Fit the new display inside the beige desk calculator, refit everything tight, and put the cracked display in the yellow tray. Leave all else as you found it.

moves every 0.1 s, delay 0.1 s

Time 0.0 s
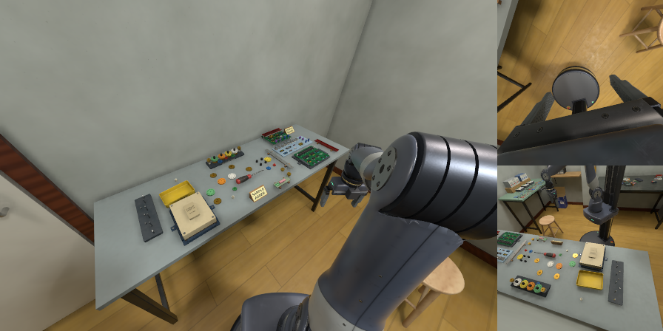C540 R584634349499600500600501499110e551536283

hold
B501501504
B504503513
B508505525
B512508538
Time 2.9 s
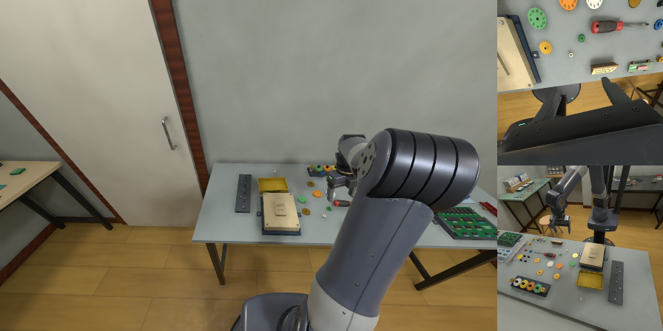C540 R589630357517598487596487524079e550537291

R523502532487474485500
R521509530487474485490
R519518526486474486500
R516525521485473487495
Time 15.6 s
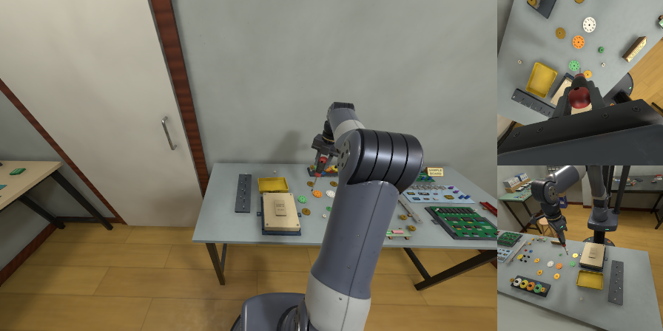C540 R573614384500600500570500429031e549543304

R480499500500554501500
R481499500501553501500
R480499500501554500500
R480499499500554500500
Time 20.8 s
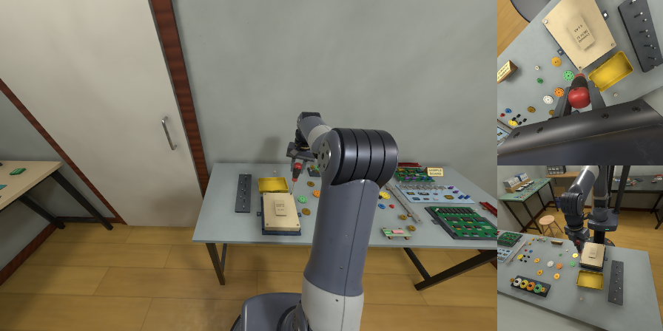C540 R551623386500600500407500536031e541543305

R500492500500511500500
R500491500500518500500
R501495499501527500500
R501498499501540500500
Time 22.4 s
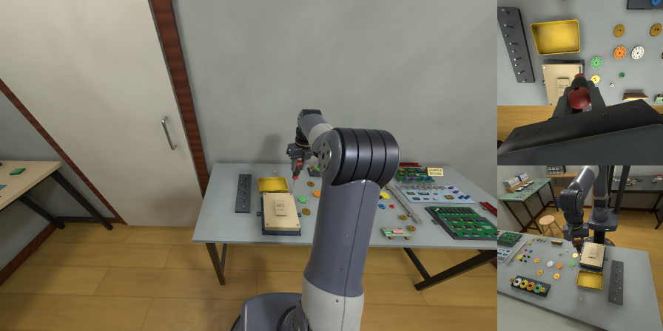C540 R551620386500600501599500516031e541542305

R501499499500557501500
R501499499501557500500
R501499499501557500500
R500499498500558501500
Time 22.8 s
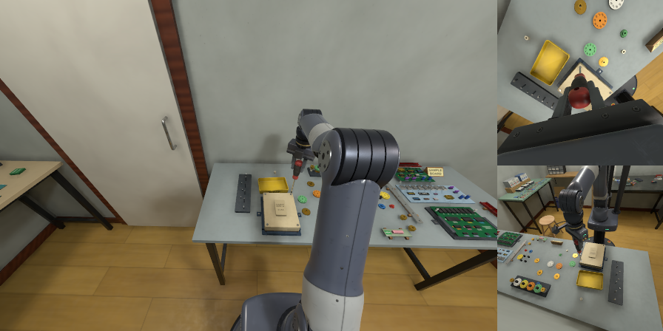C540 R551620386500600500576500435031e541542305

R500499498500558501500
R500499499500557500500
R500499499500555500500
R500501499501542500500
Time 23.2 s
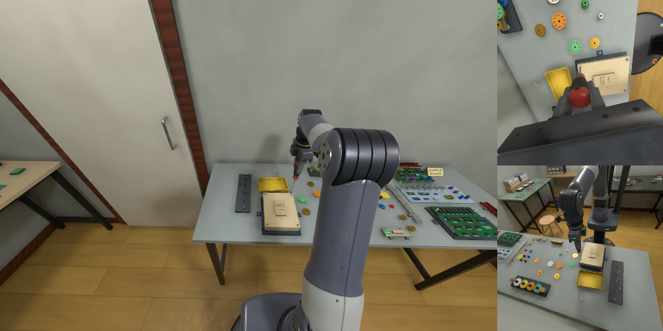C540 R551620386500600500499500400031e541542305

R501503499501526500500
R500506499500510500500
R500508499500495500500
R500505499500472500500
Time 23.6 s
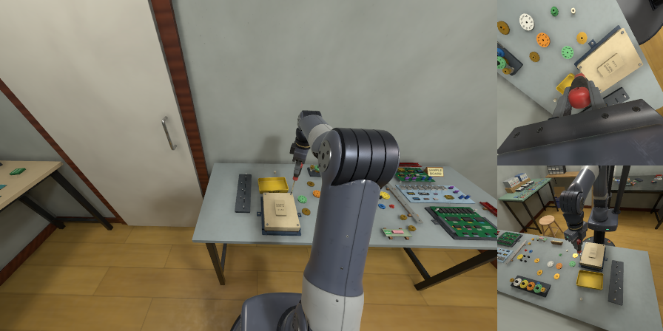C540 R551622386500600500457500410031e541543305

R501502499500453500500
R501502500500444500500
R500502500500443500500
R500502500500443499500
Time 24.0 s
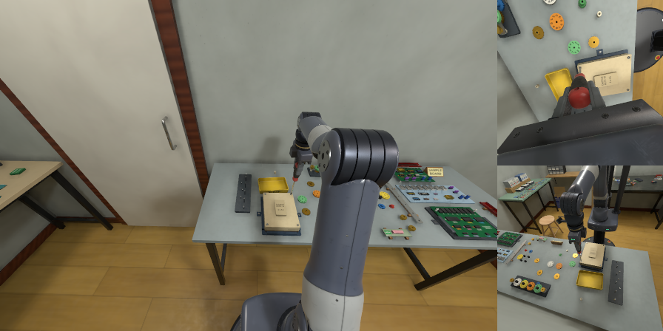C540 R551623386500600500516500401031e541543305

R500502500500442499500
R500502500500442500500
R501503500500442500500
R500503499500442500500
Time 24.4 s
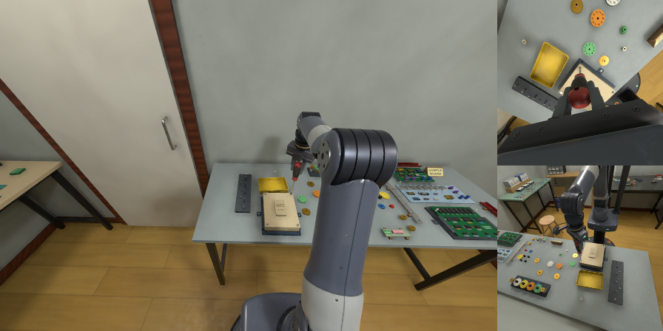C540 R551623386500600500585500447031e541543305

R500503499500443499500
R500503499500443499500
R500503500500442499500
R500503500500442499500
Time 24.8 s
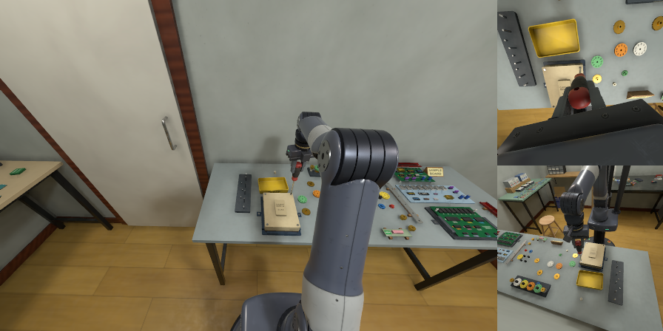C540 R551622386500600501595500531031e541543305

R500503499500442499500
R500503499500442500500
R501503499500443500500
R500503499500442500500
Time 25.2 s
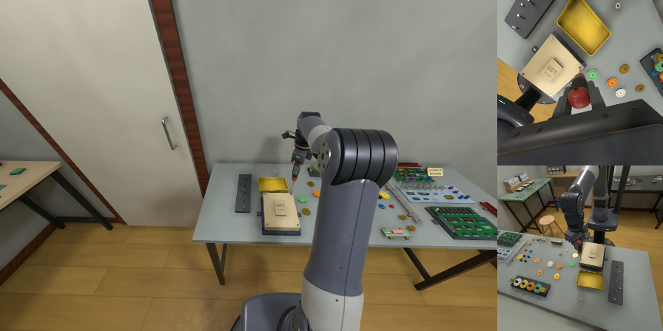C540 R551622386500600500538500592031e541543305

R500503499500442499500
R500503499500442499500
R501503499500442500500
R501503499500442500500
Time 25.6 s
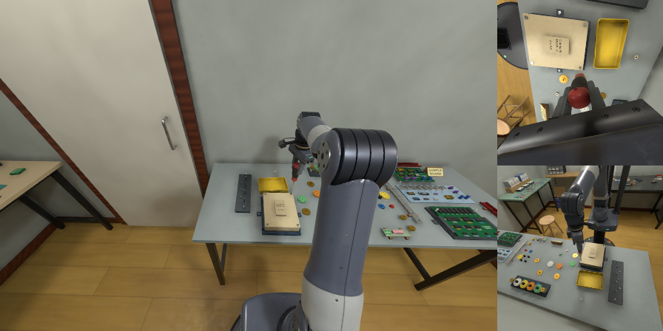C540 R551622386500600500454500589031e541543305

R501503499500446500500
R500503499500467500500
R500503500500487500500
hold
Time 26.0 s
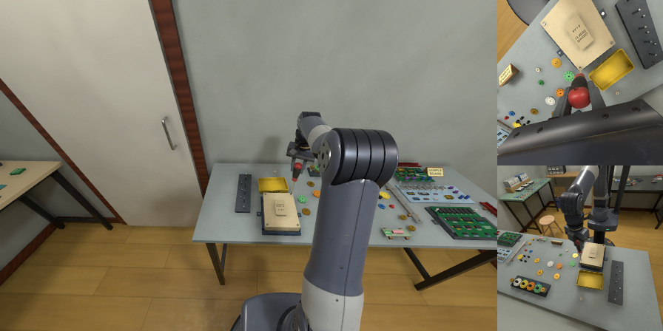C540 R551622386500600500408500538031e541543305

hold
R500497499501505500500
R500492499501511500500
R501491500500518500500
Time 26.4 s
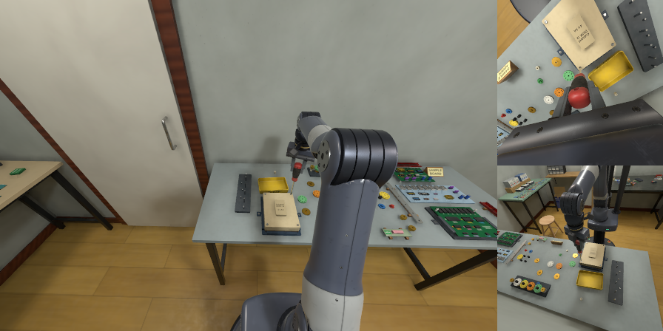C540 R551622386500600500408500538031e541543305

R501495500500526500500
R500499499500540501500
R500499499500551501500
R500499499500556500500
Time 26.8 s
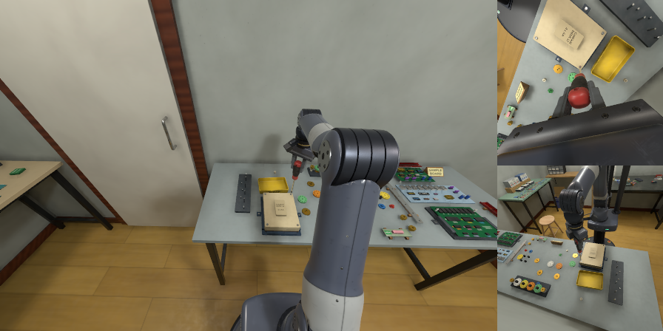C540 R551620386499600500432500573031e541542305

R500499499500557500500
R500499500501557500500
R501499500501557500500
R501499499500557501500
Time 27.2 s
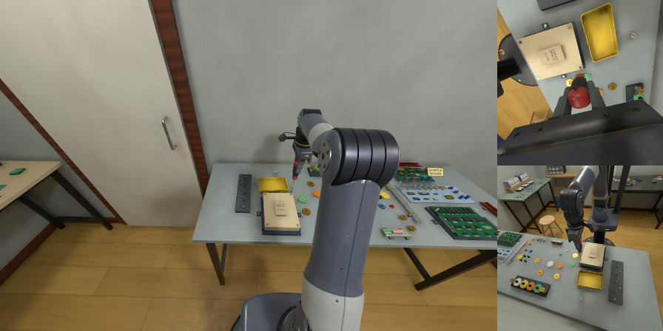C540 R551620386500600500510500599031e541542305

R501499499500557501500
R500499499500557501500
R500499499500557500500
R501499499500557500500
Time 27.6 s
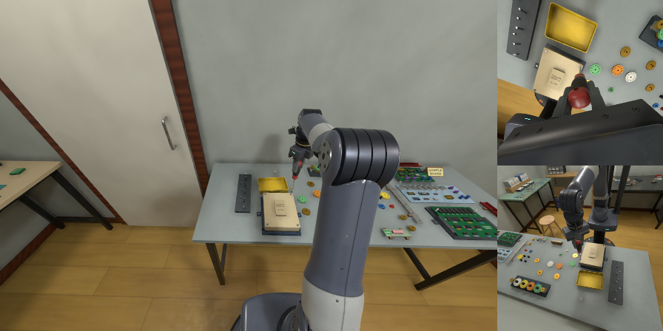C540 R551620386499600500583500556031e541542305

R501500499500557501500
R501500499501558501500
R500499499501557500500
R500498499500557500500
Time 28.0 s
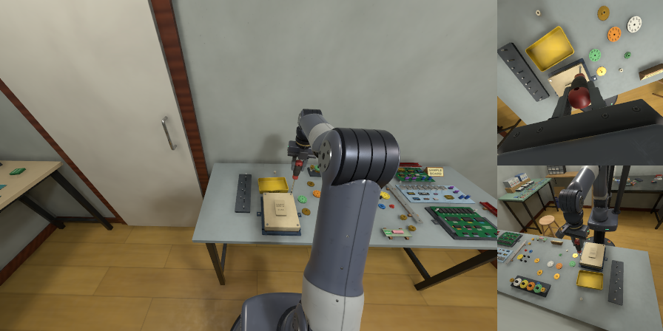C540 R551620386500600501596501472031e541542305

R501499499500557501500
R501500499500558501500
R500499498500557500500
R500499498501557500500
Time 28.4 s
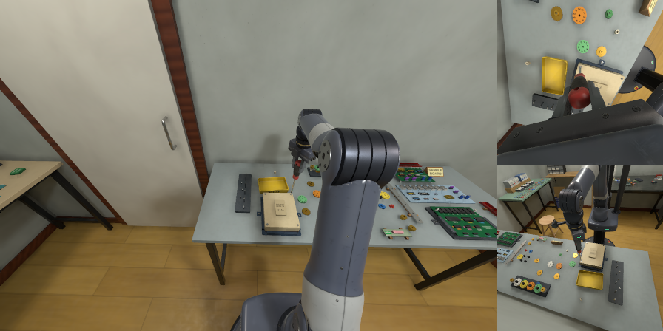C540 R551620386500600500541500409031e541542305

R500499499501555500500
R500501499500541501500
R500503499500525500500
R501506499
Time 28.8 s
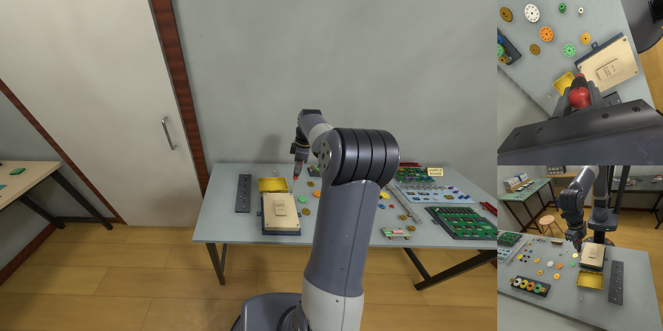C540 R551620386500600500466500406031e541542305

R500507499500495500500
R500505499500472500500
R501502499500453500500
R501502500500444500500
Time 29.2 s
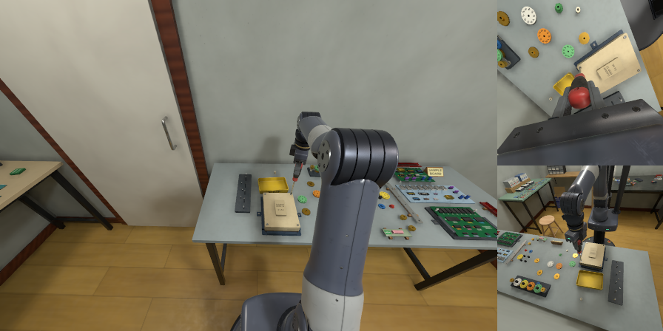C540 R551622386500600500474500403031e541543305

R500502500500443500500
R500502500500443499500
R500502500500442499500
R500502500500442500500
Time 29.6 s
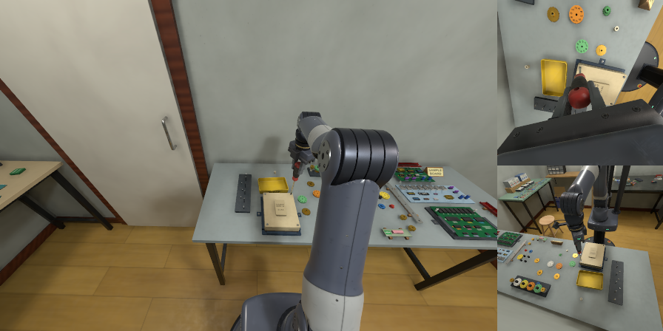C540 R551622386500600500555500416031e541543305

R500502500500442500500
R500503499500442499500
R500503499500443499500
R500503499500442500500
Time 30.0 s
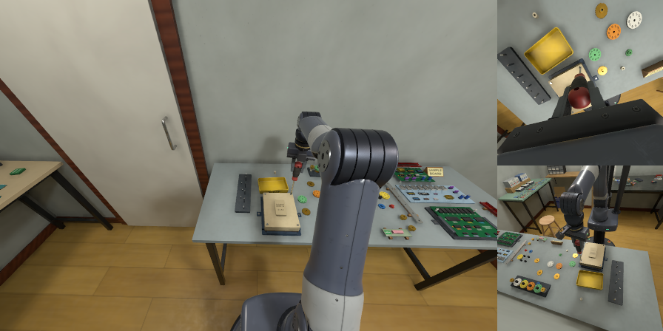C540 R551622386500600500599500488031e541543305

R500503500500442500500
R500503500500442499500
R500503499500442499500
R500503499500443500500
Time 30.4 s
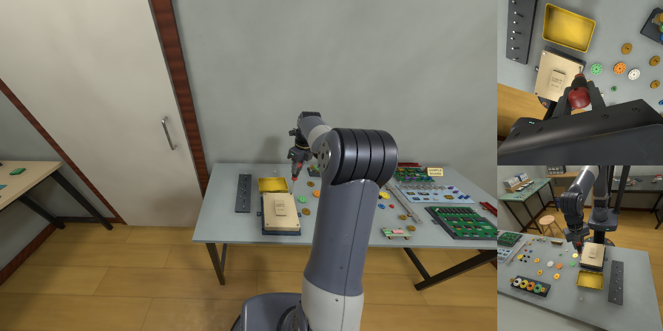C540 R551622386500600500573500568031e541543305

R501503499500442500500
R500503499500442499500
R500503499500442499500
R500503499500442499500
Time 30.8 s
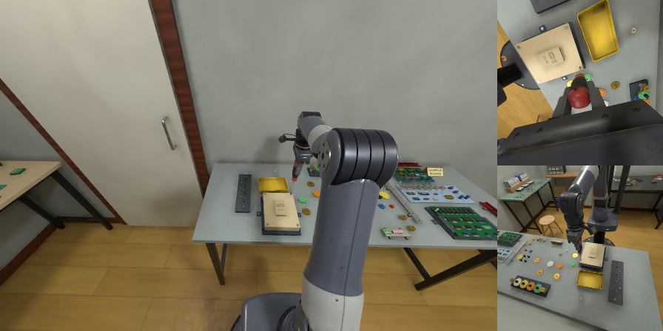C540 R551622386499600500496500600031e541543305

R501503499500442500500
R501503499500443500500
R501503500500446500500
R500503500500466500500
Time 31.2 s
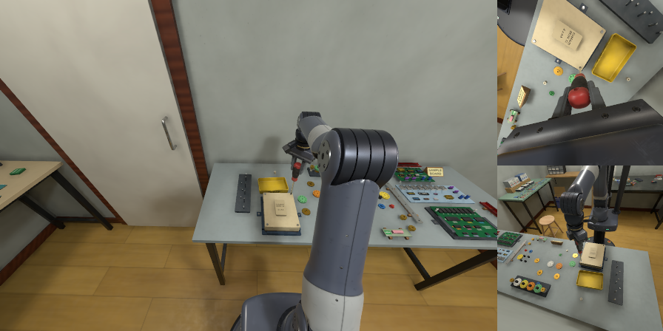C540 R551622386500600500422500562031e541543305

R500503499500488500500
R500503499
hold
R500502500500500500500
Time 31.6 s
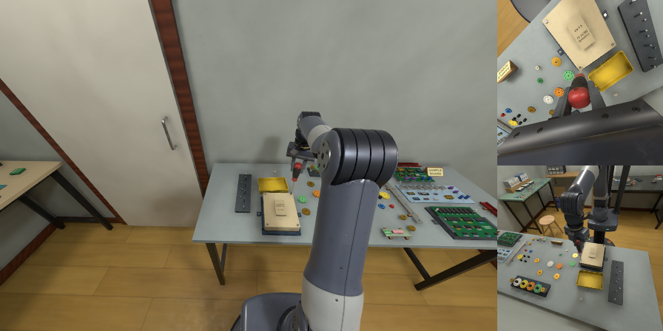C540 R551622386500600500407500536031e541543305

R500497499500505500500
R500492499501511500500
R500491499501518500500
R500495499500526500500
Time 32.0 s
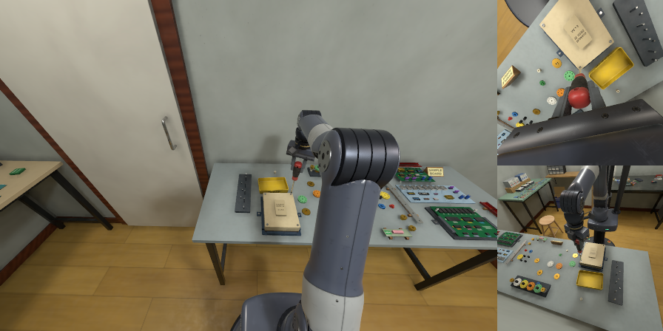C540 R551620386500600500411500547031e541542305

R500498500500539501500
R501499500500551501500
R501499500500556500500
R500499499500556500500
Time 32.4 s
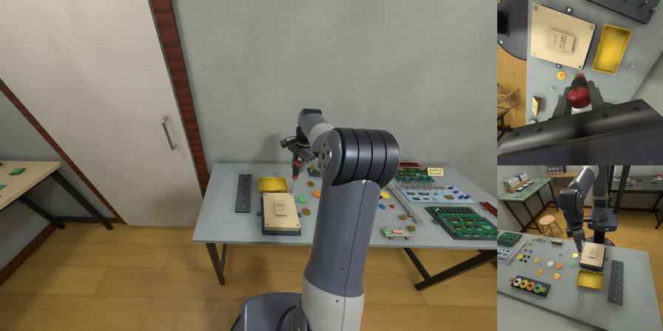C540 R551620386499600500458500591031e541542305

R500499499500557500500
R500499499500557501500
R500500500501558501500
R501500500500557500500
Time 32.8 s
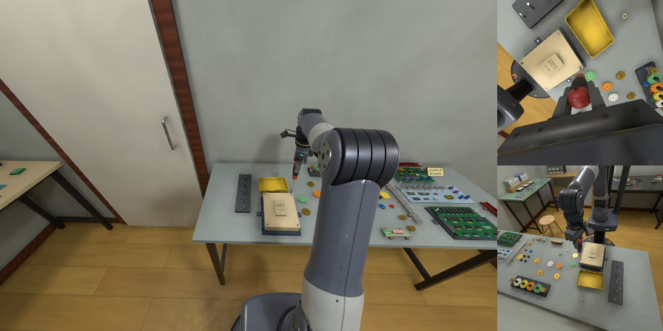C540 R551620386499600500542500591031e541542305

R501499499500557500500
R501499499500557500500
R501499499501557501500
R501499499501557501500
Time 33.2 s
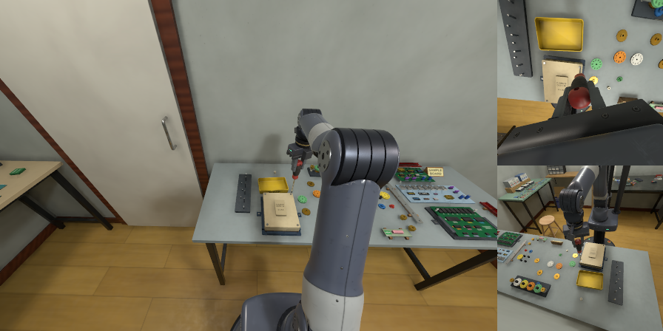C540 R551620386500600500596500527031e541542305

R500499498500558501500
R500499499500557500500
R501499499500557500500
R501499499500557501500
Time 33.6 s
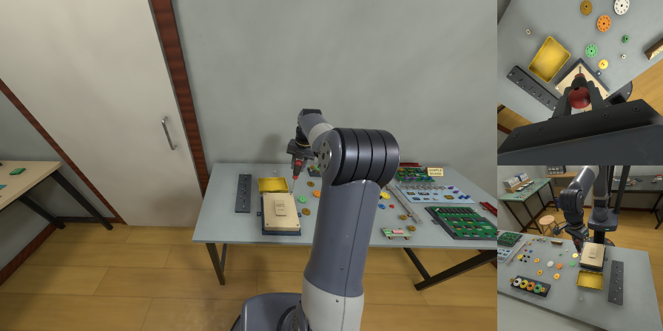C540 R551620386500600500582500443031e541542305

R500499499501557501500
R500499499501557500500
R500499498500558500500
R500500498500555501500
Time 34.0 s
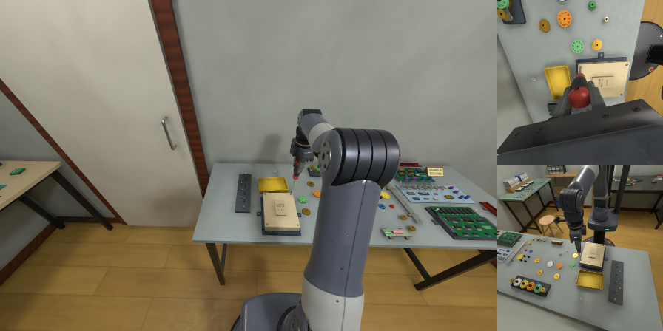C540 R551620386500600500510500400031e541542304

R500501499500542500500
R501502499500525500500
R500506499
R500508499500495500500
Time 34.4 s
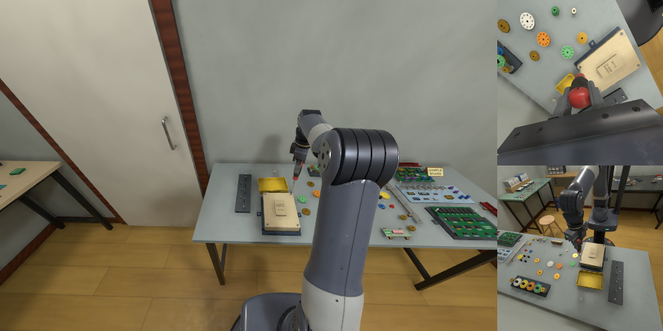C540 R551621386500600500458500409031e541542305

R500505499500473500500
R501502499500453500500
R501502500500444500500
R500502500500443500500
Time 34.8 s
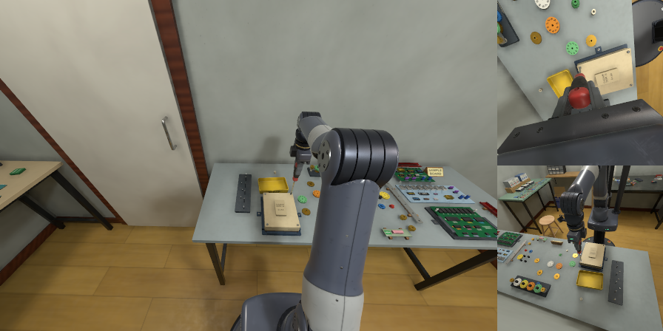C540 R551622386500600500505500400031e541543305

R500502500500442499500
R500502500500442499500
R500502500500443500500
R501502500500443500500
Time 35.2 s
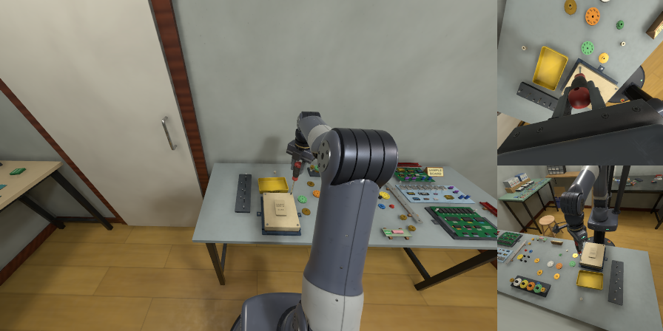C540 R551622386500600500579500439031e541543305

R500502500500442500500
R500502499500442500500
R500502499500442500500
R500502499500442500500
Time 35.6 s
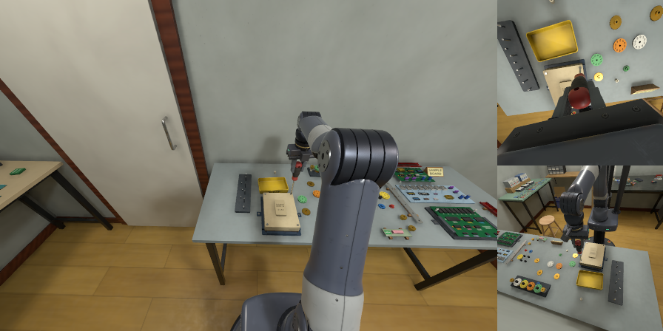C540 R551622386500600500598500521031e541543305

R500503499500443499500
R500503499500442499500
R500503499500442500500
R500503499500443500500
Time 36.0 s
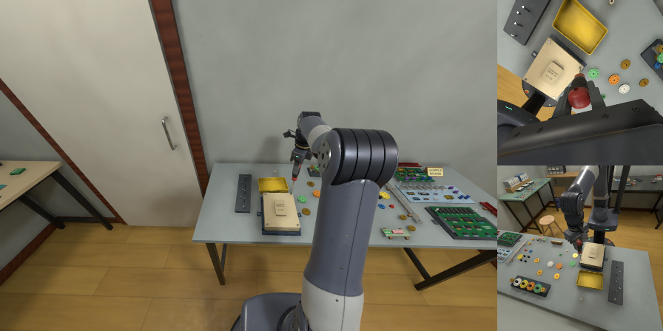C540 R551622386500600500548500588031e541543305

R500503499500443499500
R500503499500442499500
R500503499500442500500
R501503499500443500500
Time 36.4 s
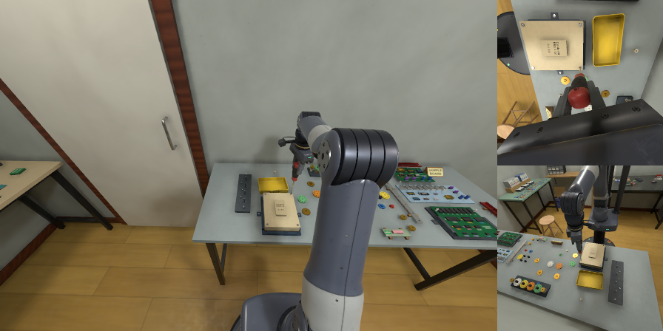C540 R551622386500600500464500593031e541543305

R501503499500443500500
R501503499500446499500
R500503499500466499500
R500503500500487500500
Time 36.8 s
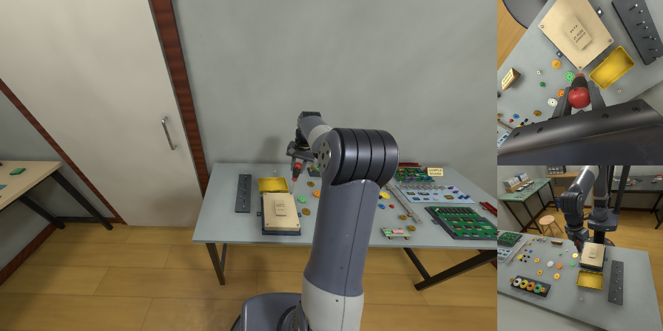C540 R551622386500600500408500540031e541543305

hold
hold
R500497499500505500500
R500492500500511500500
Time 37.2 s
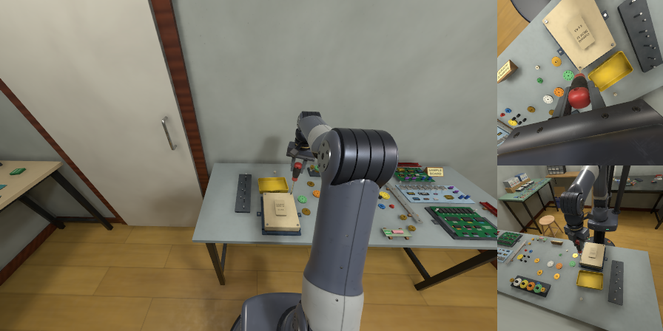C540 R551622386500600500407500536031e541543305

R500491500500518500500
R501495499500526500500
R501498499501539500500
R500499499501551500500
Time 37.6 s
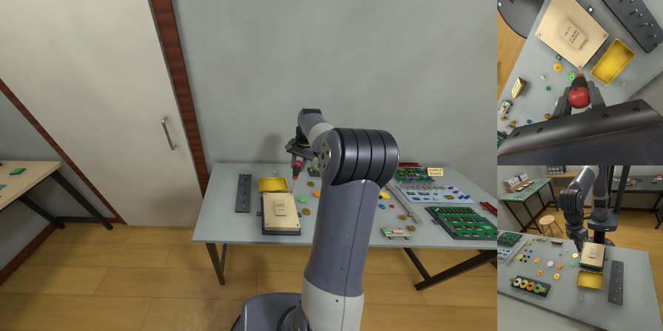C540 R551620386500600500424500566031e541542305

R500499499500557501500
R500499500500557501500
R501499500500557500500
R501500499500557500500
